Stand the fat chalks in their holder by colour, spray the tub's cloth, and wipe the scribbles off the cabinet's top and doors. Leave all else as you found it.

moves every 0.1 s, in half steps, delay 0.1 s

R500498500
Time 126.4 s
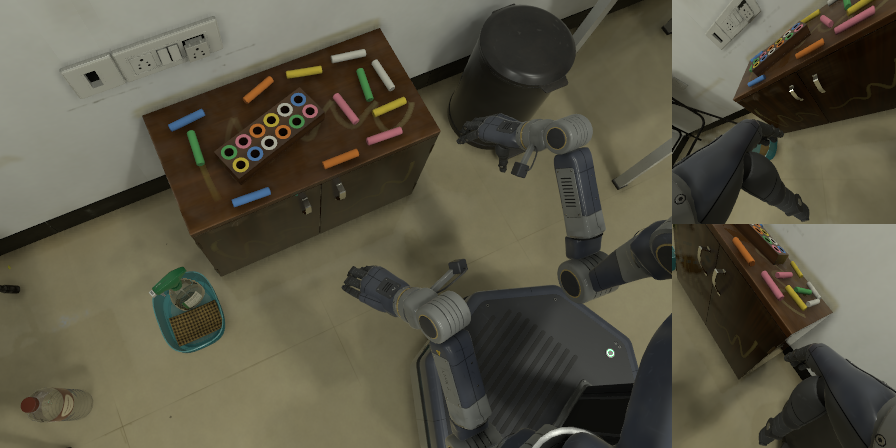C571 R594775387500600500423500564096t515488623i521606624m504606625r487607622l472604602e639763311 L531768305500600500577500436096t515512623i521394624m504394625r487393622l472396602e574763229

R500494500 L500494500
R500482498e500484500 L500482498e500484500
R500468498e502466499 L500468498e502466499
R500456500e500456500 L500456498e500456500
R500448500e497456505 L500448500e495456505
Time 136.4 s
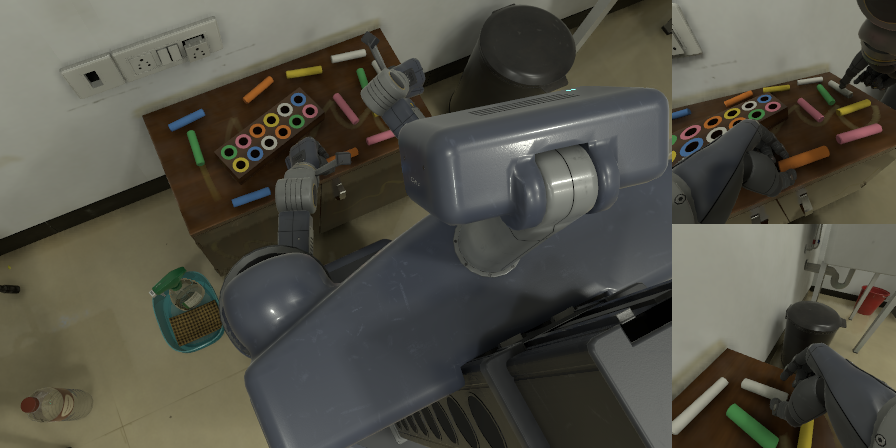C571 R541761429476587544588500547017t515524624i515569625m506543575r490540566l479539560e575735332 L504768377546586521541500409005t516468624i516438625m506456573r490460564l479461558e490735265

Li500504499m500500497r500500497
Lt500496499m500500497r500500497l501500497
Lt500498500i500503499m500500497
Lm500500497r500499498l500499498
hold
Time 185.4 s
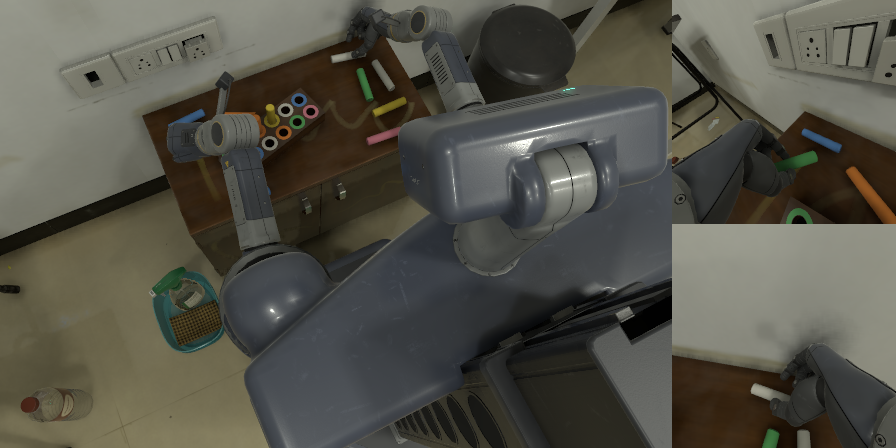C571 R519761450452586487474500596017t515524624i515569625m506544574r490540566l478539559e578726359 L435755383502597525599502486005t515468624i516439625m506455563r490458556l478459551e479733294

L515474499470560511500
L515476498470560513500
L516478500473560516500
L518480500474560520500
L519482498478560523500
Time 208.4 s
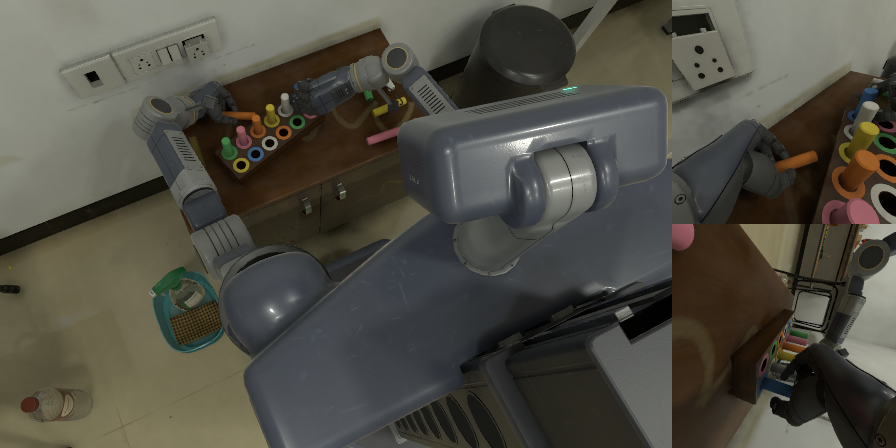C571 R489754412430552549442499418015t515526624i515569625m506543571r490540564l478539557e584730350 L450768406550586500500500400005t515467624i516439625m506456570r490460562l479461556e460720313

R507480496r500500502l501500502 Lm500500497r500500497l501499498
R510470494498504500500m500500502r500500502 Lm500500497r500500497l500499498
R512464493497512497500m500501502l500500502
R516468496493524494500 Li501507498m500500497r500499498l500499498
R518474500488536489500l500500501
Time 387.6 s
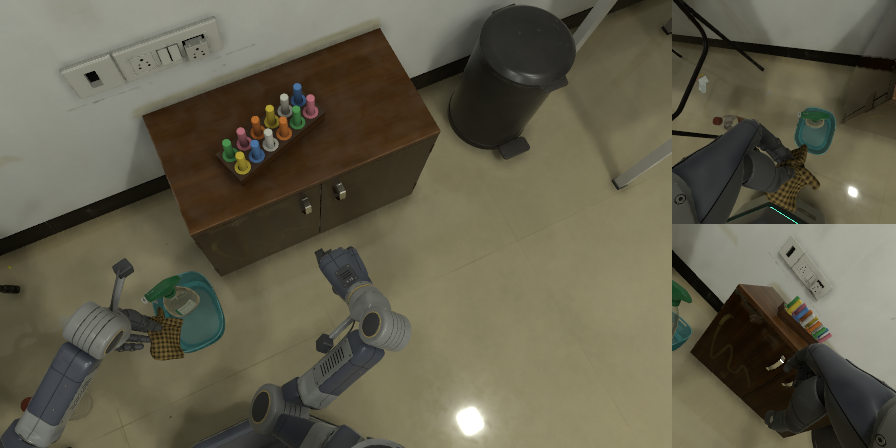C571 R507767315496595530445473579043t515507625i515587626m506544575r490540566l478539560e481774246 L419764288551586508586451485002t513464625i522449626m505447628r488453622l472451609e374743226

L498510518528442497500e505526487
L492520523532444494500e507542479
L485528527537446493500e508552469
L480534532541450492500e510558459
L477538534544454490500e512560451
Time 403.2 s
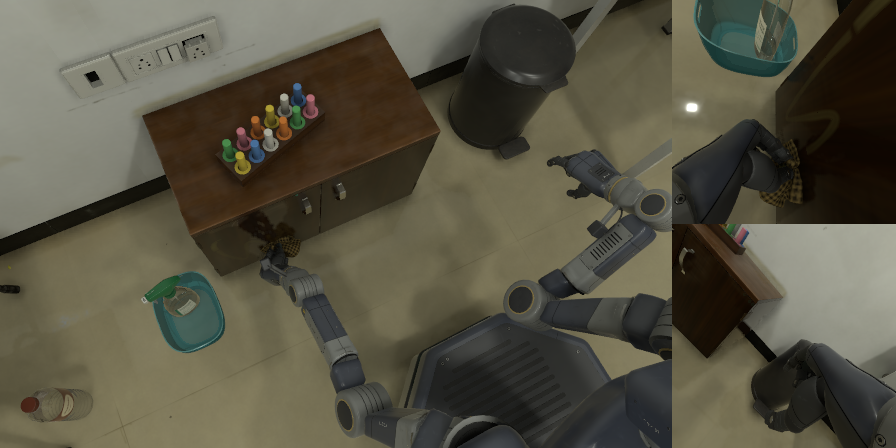C571 R635767369495595529443473577043t515507625i515587626m506544575r490540566l478539560e612773298 L468840347499548587567435537001t512464625i521450626m505446629r487452622l472451609e522778245

L457408491501496502500
L465408493501496502500
L468424496
L472452497
L477500501503498503500
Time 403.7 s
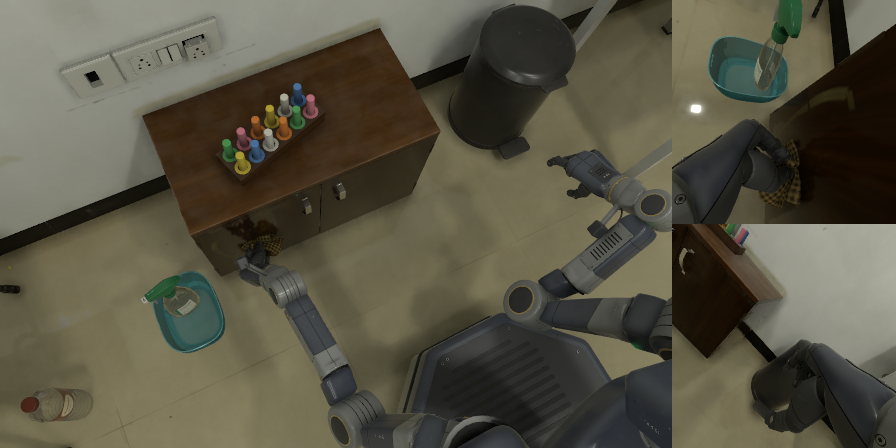C571 R635766369495595529443473577043t515507625i515587626m506544575r490540566l478539560e612773298 L459821343496549587566436539001t512464625i521449626m505446629r487452622l472451609e519777242

L483544502
L485574502
L485584502502498500500
L485586501
L485584501
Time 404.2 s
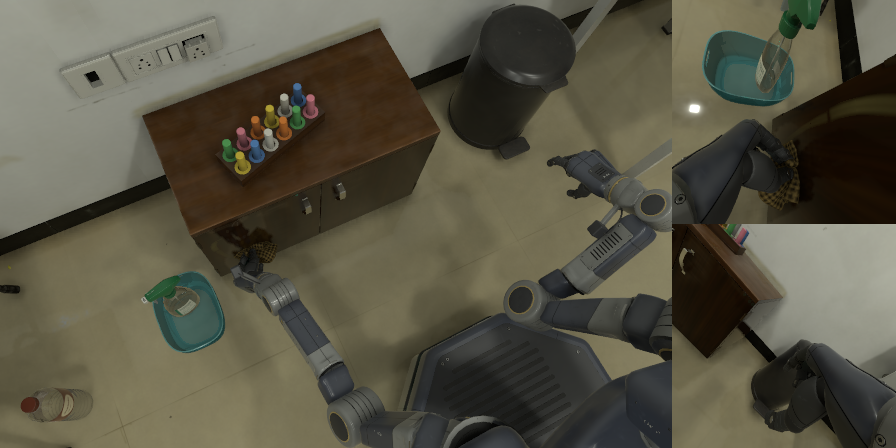C571 R635767369495595529443473577043t515507625i515587626m506544575r490540566l478539560e612773298 L454840341495548587565435540001t512464625i521450626m505446629r487452622l472451609e519776247

L484564500
L482536500500498502500
L480490499
L476446498502498500500
L470418497502498500500
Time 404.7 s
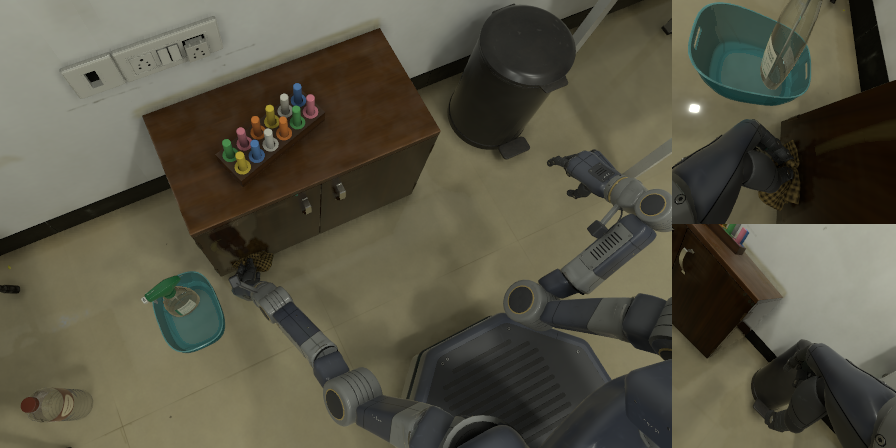C571 R635767369495595529443473577043t515507625i515587626m506544575r490540566l478539560e612773298 L450848339494549587565436541001t512464625i522450626m505446629r487452622l472451609e517773250

L468408496501498502500
L468404496501498502500
L472404497501498502500
L475406500
L477406501504498501500
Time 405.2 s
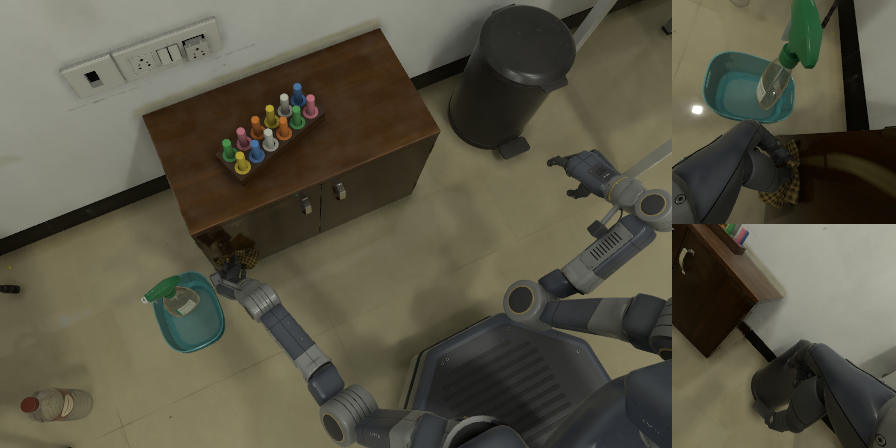C571 R635766369495595529443473577043t515507625i515587626m506544575r490540566l478539560e612773298 L443826336492549587564436543001t511464625i521450626m505446629r487452622l472451609e515774244

L481402503
L486400505
L492404508
L496414509
L500436510
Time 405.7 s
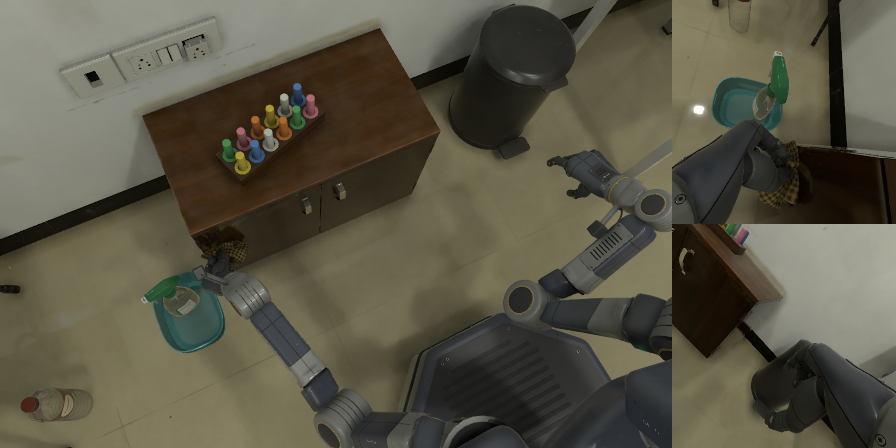C571 R635766369495595529442473577043t515507625i515587626m506544575r490540566l478539560e612773298 L440803334491549587563435543001t511464625i521450626m505446629r487452622l472451609e512772242

L500458510
L500490510501500502500
L500518510
L500544508
L500556508
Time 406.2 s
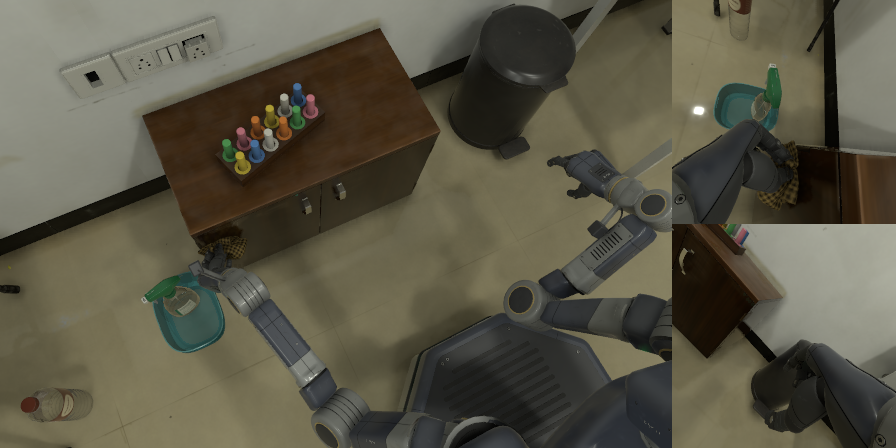C571 R635766369495595529443473577043t515507625i515587626m506544575r490540566l478539560e612773298 L440801334490549587563436543001t511464625i521450626m505446629r487452622l472451609e513772243

L501532506
L500496508
L502454509
L504420509
L503412511
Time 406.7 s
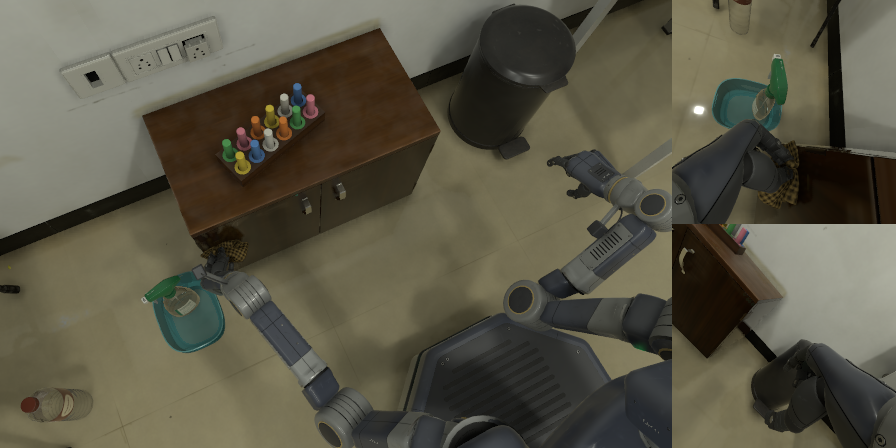C571 R635767369495595529443473577043t515507625i515587626m506544575r490540566l478539560e612773298 L440802334490549587563435543001t511464625i521450626m505446629r487452622l472451609e512772243

L501428511
L502456509
L500478508
hold
L500492508
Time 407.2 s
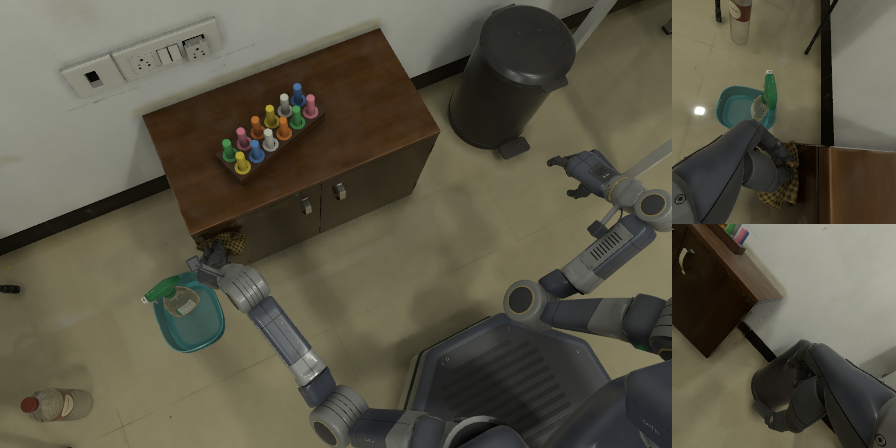C571 R635766369495595529443473577043t515507625i515587626m506544575r490540566l478539560e612773298 L440791334490549587563436543001t511464625i521450626m505446629r487452622l472451609e511770244

hold
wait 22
L504488499
L509482488
L515480471
L521480458500502500500
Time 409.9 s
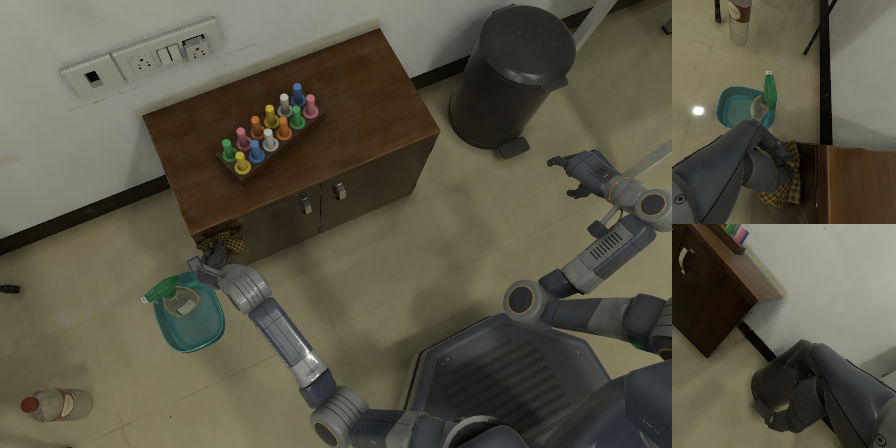C571 R635767369495595529443473577043t515507625i515587626m506544575r490540566l478539560e612773298 L442788333490548587564436542001t511464625i522450626m506446629r487452622l472451609e512772242

L527482457498510501500e513516466
L530486462495520503500
L531494475491532504500
L534500488489546503500
L535506498486556505500
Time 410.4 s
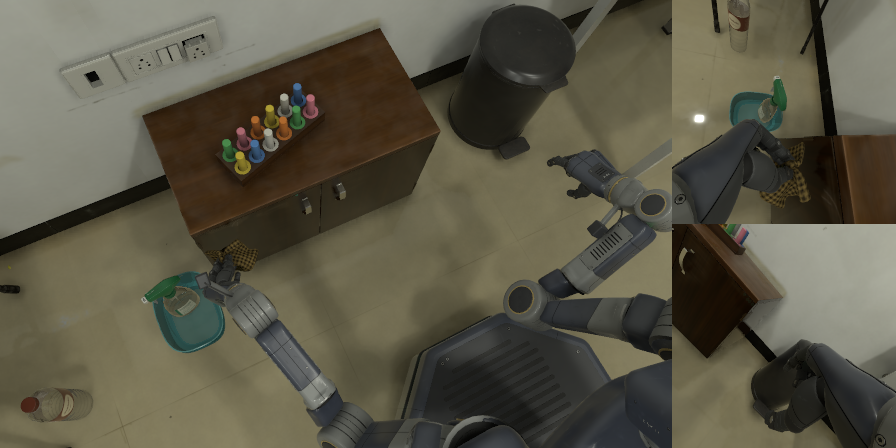C571 R635767369495595529443473577043t515507625i515587626m506544575r490540566l478539560e612773298 L451786324510553584574440530001t512464625i522450626m506446629r487452622l472451609e514774235

L538510505484562508500
L539512508483564510500e474480496
L539512508485564511500e472478497
L541512508486564513500e475478502
L543512511486564515500
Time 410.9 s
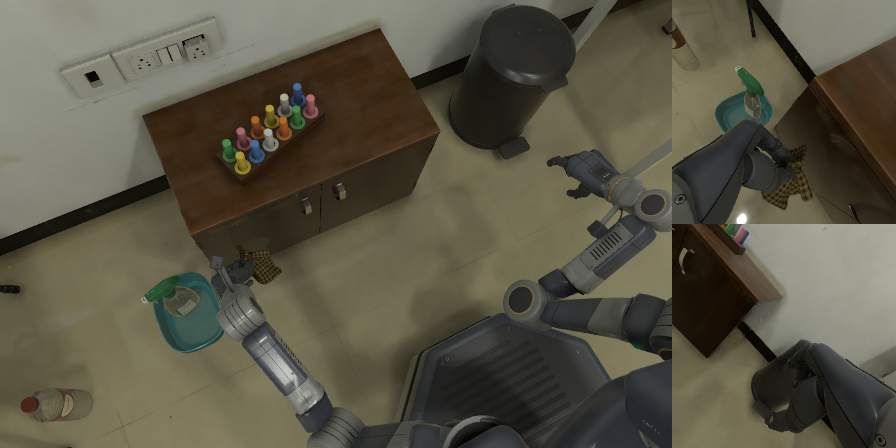C571 R635767369495595529443473577043t515507625i515587626m506544575r490540566l478539560e612773299 L462790324544566561585448495001t512464625i522450626m506446629r487452622l472451609e508769234

L542512513488564516500
L545512511490564516500
L547512512491564518500
L547512512493564521500
L549514510495564519500
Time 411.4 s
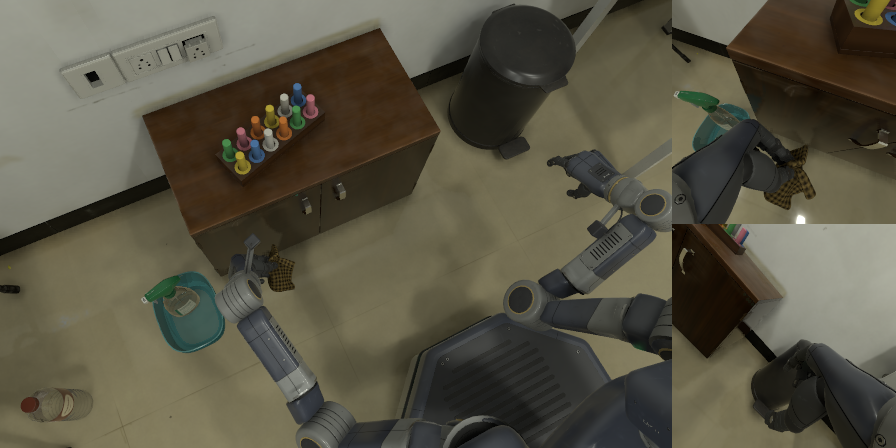C571 R635767369495595529443473577043t515507625i515587626m506544575r490540566l478539560e612773298 L474794326558579521575458449001t513465625i522450626m505447628r488452622l472451609e504765238

L549514510497564520500e491490510
L551512511501564521500e494490509
L551512509503564521500e498496510
L554514507505564522500e502500509
L554514507505562522500
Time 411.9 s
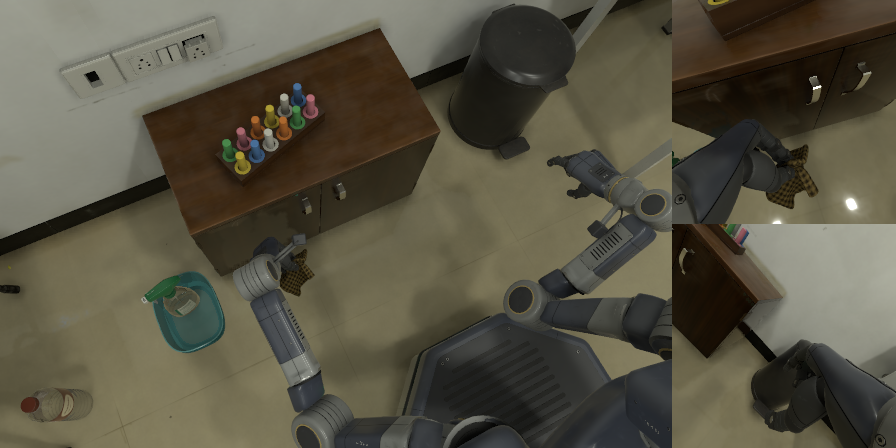C571 R635767369495595529443473577043t515507625i515587626m506544575r490540566l478539560e612773298 L487799327544589489540469414001t514465625i522449626m505447628r488453622l472451609e503764240

L554514507507562520500
L554514505510562519500
L554514505514562518500
L554514505517564516500
L555516503517564515500e507508498
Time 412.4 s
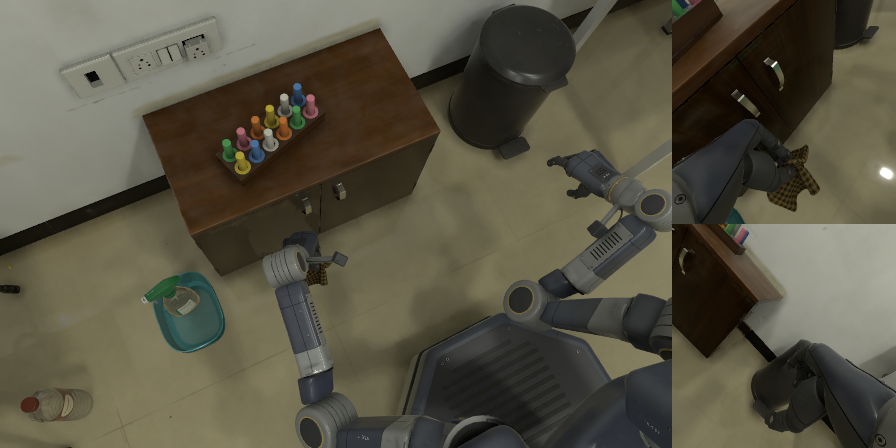C571 R635767369495595529443473577043t515507625i515587626m506544575r490540566l478539560e612773298 L501803329516597480489481402001t515465625i522449626m505447628r488453622l472451609e506766241

L553516503517562515500e505508495
L553516501520562511500e510510494
L553516501522562510500
L548516499521558507500
L544516498519552505500
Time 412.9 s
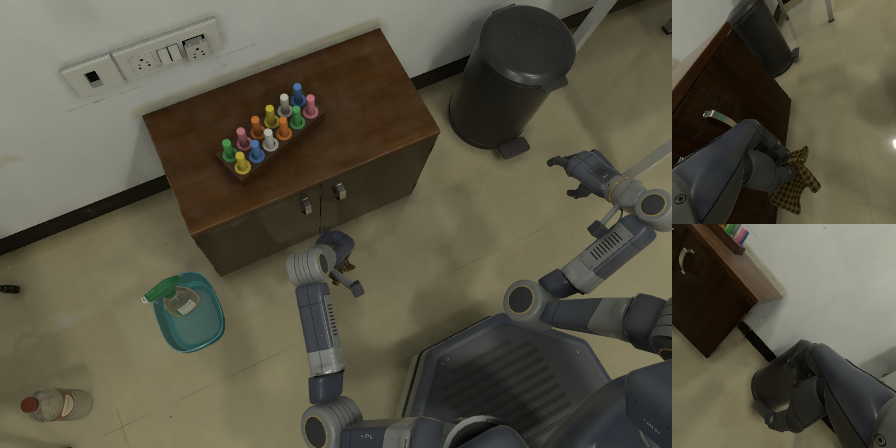C571 R635766369495595529443473577043t515507625i515587626m506544575r490540566l478539560e612773298 L515808330496600495437494423001t515464625i522449626m505448628r488453622l472451609e508769240

L533510500516542504500
L525506500512530503500i497521490
hold
L504500499502504500500
L500498500
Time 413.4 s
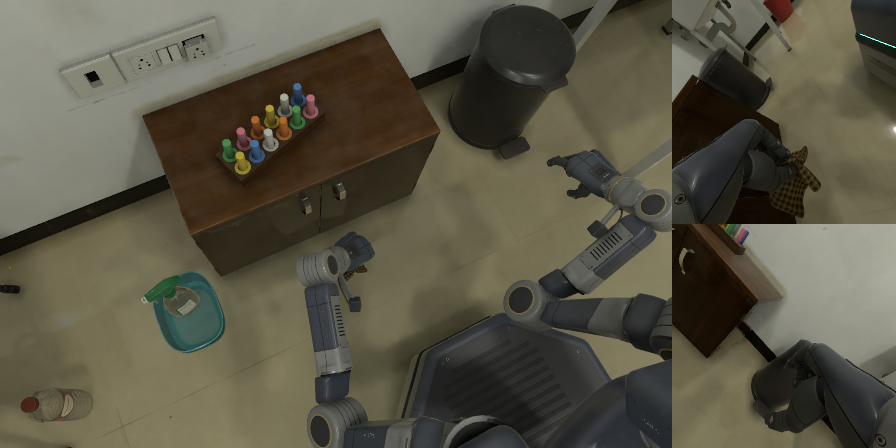C571 R635767369495595529443473577043t515507625i515587626m506544575r490540566l478539560e612773298 L521811331494600507418499443001t516464625i522448626m505448628r488453622l472451609e510770240

hold
hold
hold
hold
L498498500
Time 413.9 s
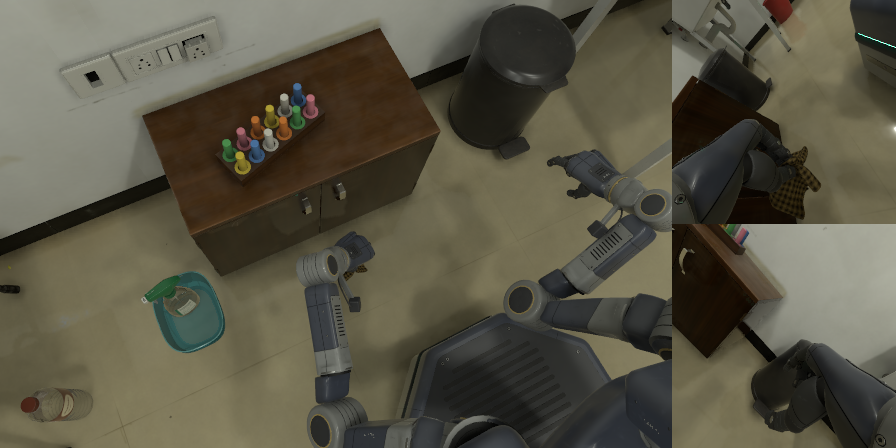C571 R635767369495595529443473577043t515507625i515587626m506544575r490540566l478539560e612773298 L521811331493600507418499443001t516464625i522448626m505448628r488453622l472451609e510770240

hold
hold
hold
hold
hold
hold
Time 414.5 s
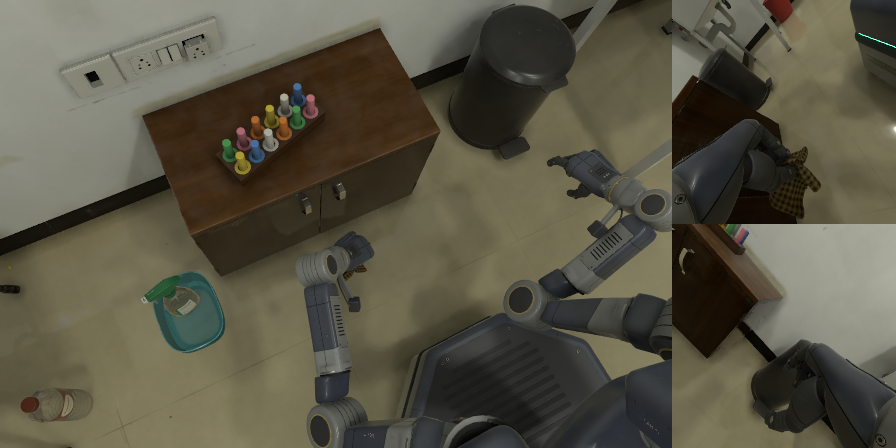C571 R635767369495595529443473577043t515507625i515587626m506544575r490540566l478539560e612773298 L521810331493600507418499443001t515464625i522448626m505448628r488453622l472451609e510770240

hold
hold
hold
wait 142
B500502500
B500507500
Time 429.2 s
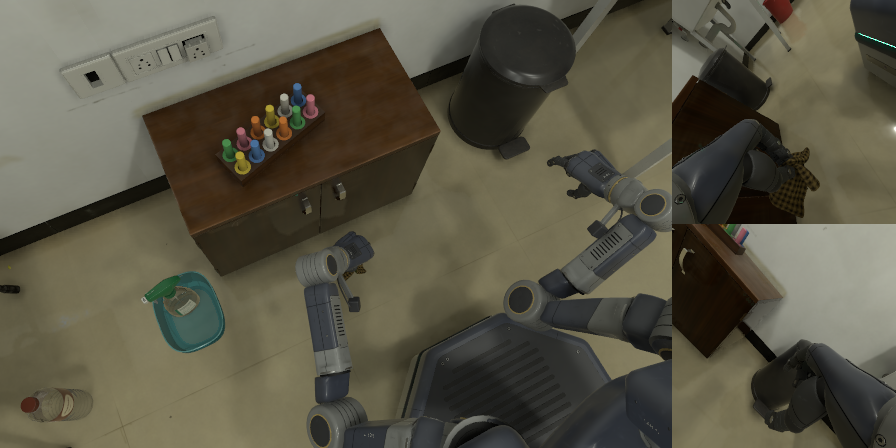C571 R635767369495595529443473577043t515507625i515587626m506544575r490540566l478539560e612773298 L521810331493600507418499443001t515464625i522448626m505448628r488453622l472451609e509770240

B501515499
B502524499
B502533498
B503542498
B503549498
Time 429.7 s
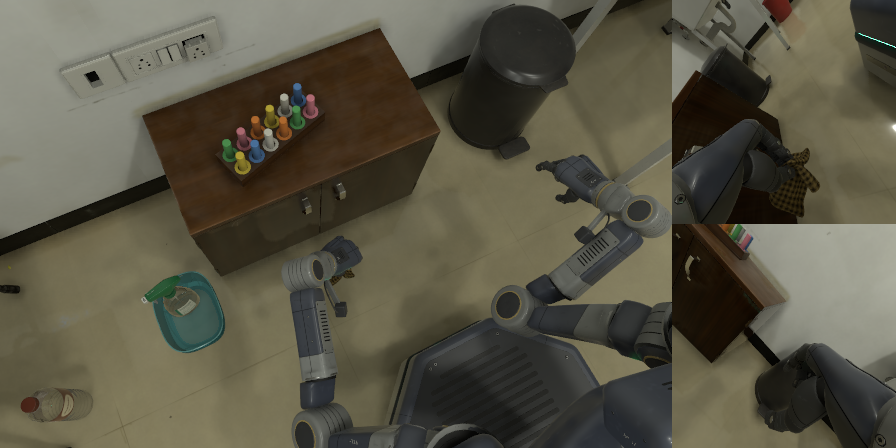C571 R624767364495595529443473578043t515507625i515587626m506544575r490540566l478539560e599773293 L510810327493600507418499443001t515464625i522448626m505448628r488453622l472451609e496770235

B504554498
B504559497
B504564497
B504567497
B505568497
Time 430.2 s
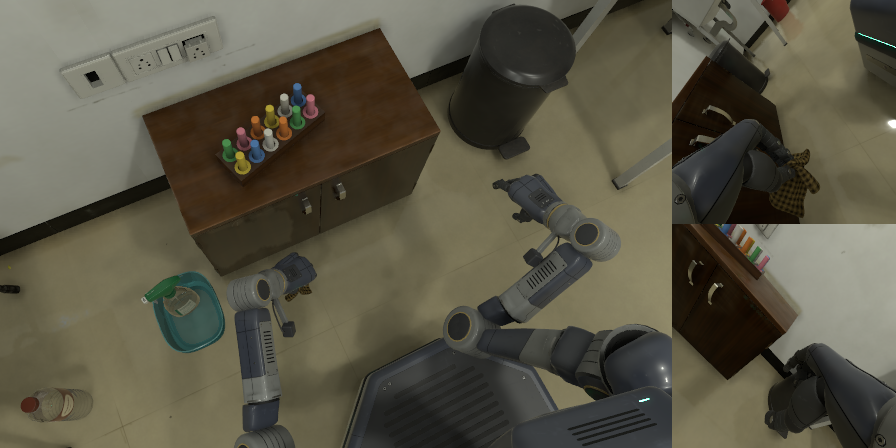C571 R596767352495595529444473578043t515507625i515587626m506544575r490540566l478539560e569773280 L482810315493600507417499444001t515464625i522448626m505448628r488453622l472451609e465770224

B505569496
B505568496
B504566497
B504563497
B504559497
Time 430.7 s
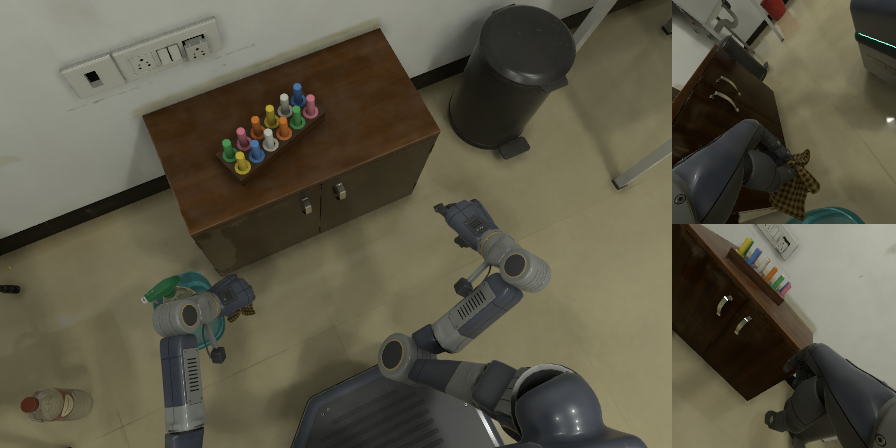C571 R563767338496595529445473579043t515507625i515587626m506544575r490540566l478539560e536773267 L448811303494600508416499445001t515464625i522448626m505448628r488453622l472451609e431770212

B504554498
B503548498
B502541498
B502533498
B502524499
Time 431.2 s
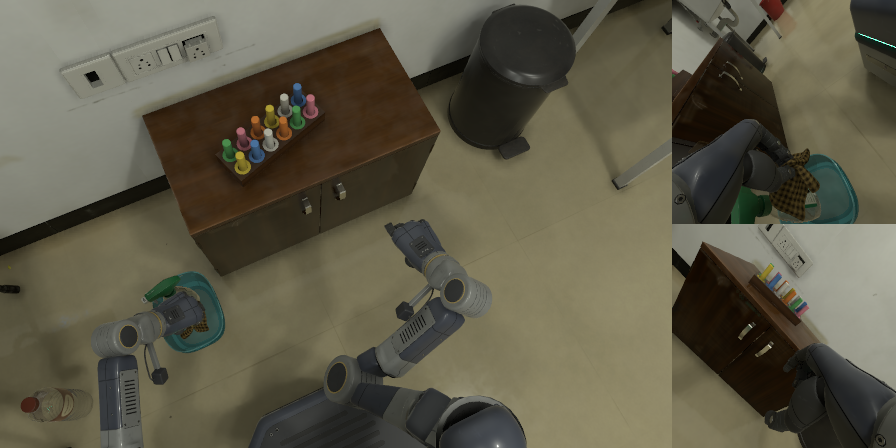C571 R539766328496595530445473579043t515507625i515587626m506544575r490540566l478539560e513773258 L424811294494600508416499446001t515464625i522448626m505448628r488453622l472451609e408770204

B501515499
B500506500
hold
hold
hold
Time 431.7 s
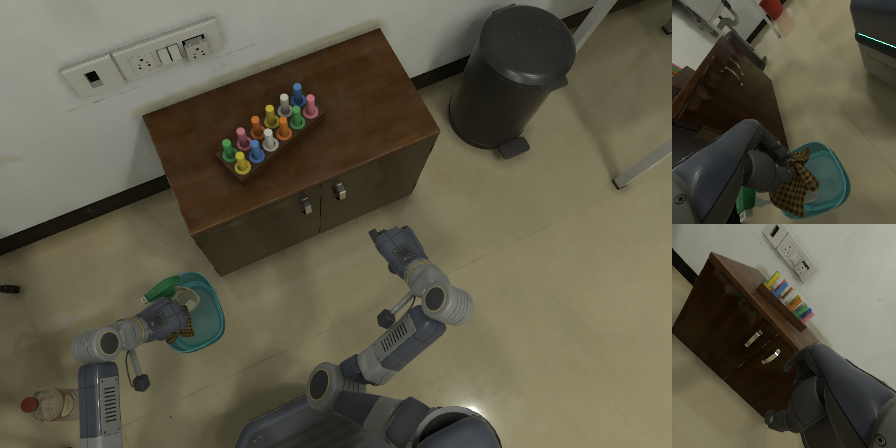C571 R534767326496595529445473579043t515507625i515587626m506544575r490540566l478539560e509773257 L419810293494600508416499446001t515464625i522448626m505448628r488453622l472451609e404770202

hold
hold
hold
hold
hold
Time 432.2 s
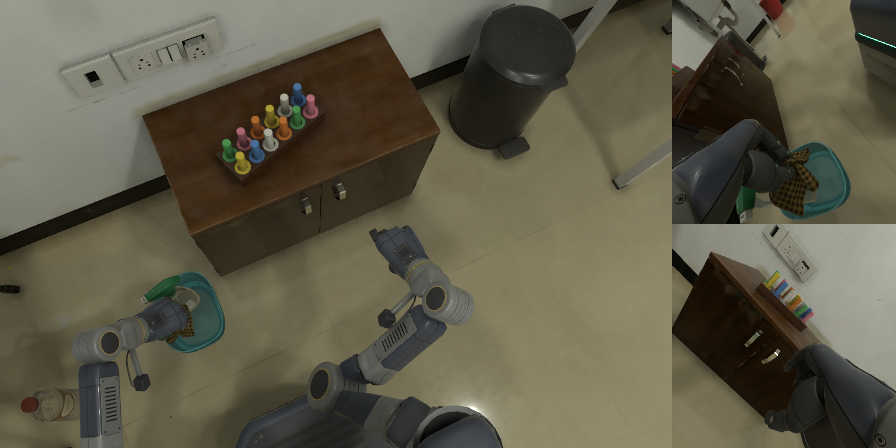C571 R534767326496595530445473579043t515507625i515587626m506544575r490540566l478539560e509773257 L419810293494600508416499446001t515464625i522448626m505448628r488453622l472451609e404770202

hold
hold
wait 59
L502502500
L503516503
L507534506
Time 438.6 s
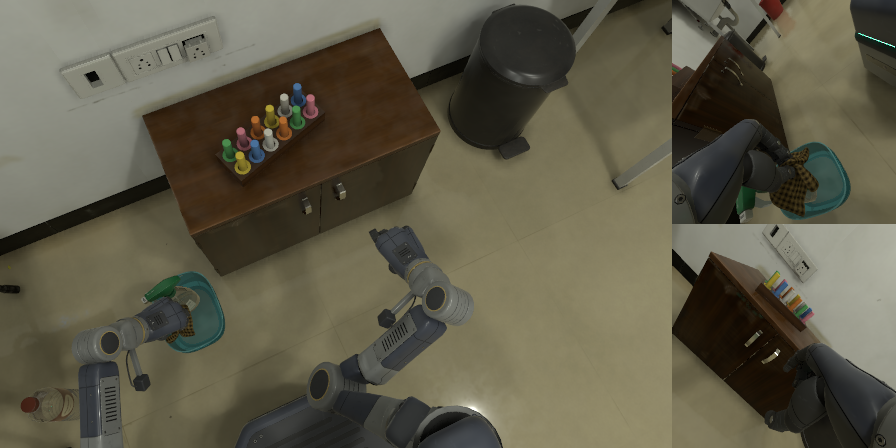C571 R534767326496595530445473579043t515507625i515587626m506544575r490540566l478539560e509773257 L419811293494600508416499446001t515464625i522448626m505448628r488453622l472451609e405770203

L510554509502500500500
L514568512502498499500
L511576513
L507578512
L504576509
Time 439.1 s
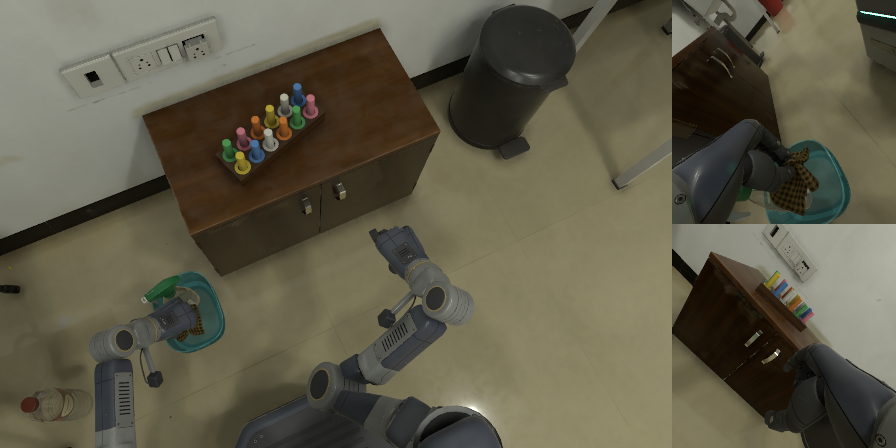C571 R534767326496595530445473579043t515507625i515587626m506544575r490540566l478539560e509773257 L422829296495600508416500445001t515464625i522448626m505448628r488453622l472451609e410774205

L501572506502500500500
L499568504e508502516
L499566504
L497560503
L497554503
